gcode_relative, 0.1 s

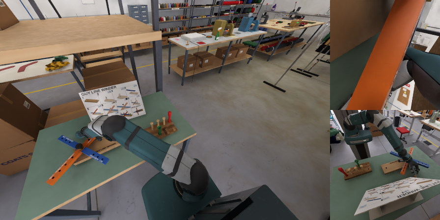R 685 479 38, 81 -8 -57, -1 99 -14, 16, tips 15 25 125, 15 69 125, 6 44 74. Base. Head -25 47. Camera 12 139 753, 62 -30 -73, -43 -90 0

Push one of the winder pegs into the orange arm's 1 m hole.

G91 G1 X0.4 Y0.1 Z-0.5 A0.0 B0.0 C0.0 S16.7
